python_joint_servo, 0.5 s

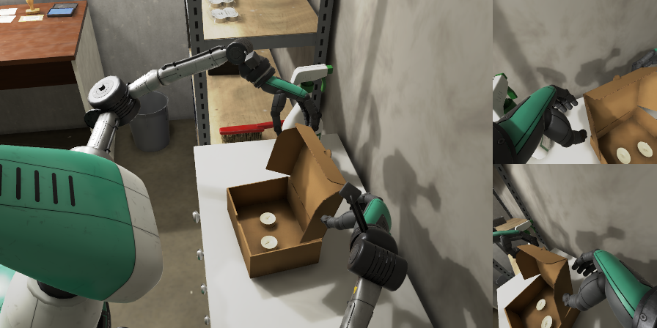R joints 110 23 -56 80 -82 61 -136, 630 92 179, -33 72 -61, 89 45 4, 52, tips 15 14 124, 21 80 125, 4 80 125, -12 81 122, -28 83 109. L joints -9 103 58 91 120 -65 20, 603 339 180, 4 -51 -86, -100 4 -8, 52, tips 15 -13 124, 21 -81 126, 4 -80 125, -12 -81 122, -28 -83 110. Torso joints 51. Camera 371 -446 795, 11 74 -66, 99 -15 0
right.servo_j([1.920, 0.402, -0.984, 1.397, -1.423, 1.061, -2.373])
right.gripper.move(0.052)
right.move_thumb(0.015, 0.014, 0.124)
right.move_index(0.021, 0.080, 0.125)
right.move_middle(0.004, 0.080, 0.125)
right.move_ring(-0.012, 0.081, 0.122)
right.move_little(-0.028, 0.083, 0.109)
left.servo_j([-0.157, 1.803, 1.016, 1.596, 2.093, -1.140, 0.357])
left.gripper.move(0.052)
left.move_thumb(0.015, -0.013, 0.124)
left.move_index(0.021, -0.081, 0.126)
left.move_middle(0.004, -0.080, 0.125)
left.move_ring(-0.012, -0.081, 0.122)
left.move_little(-0.028, -0.083, 0.110)
torso.move(0.051)

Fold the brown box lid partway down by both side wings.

right.servo_j([1.936, 0.347, -1.010, 1.385, -1.460, 1.034, -2.326])
right.move_thumb(0.015, 0.013, 0.124)
left.servo_j([-0.152, 1.838, 1.007, 1.654, 2.077, -1.092, 0.438])
left.move_little(-0.028, -0.083, 0.109)
